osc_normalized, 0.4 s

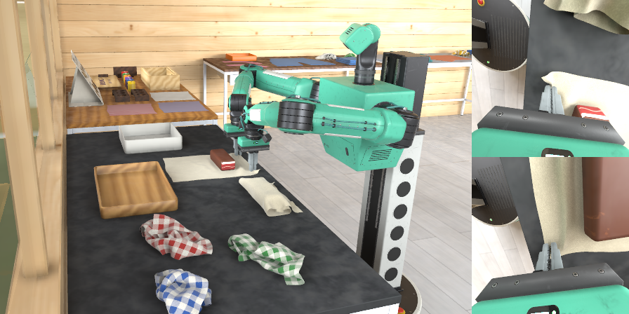R 438 -271 13, -1 0 -100, 100 -1 -1, 5. L 447 -83 14, 0 -1 -100, 100 -1 0, 1. Base. Camera 1087 1488 649, -32 -89 -33, -94 33 2

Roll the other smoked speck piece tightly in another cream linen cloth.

[-0.036, 0.000, 0.112, 0.000, 0.008, 0.001, 1.00, -0.059, -0.001, 0.111, -0.003, 0.008, 0.000, 1.00, 0.000, 0.000, 0.000]
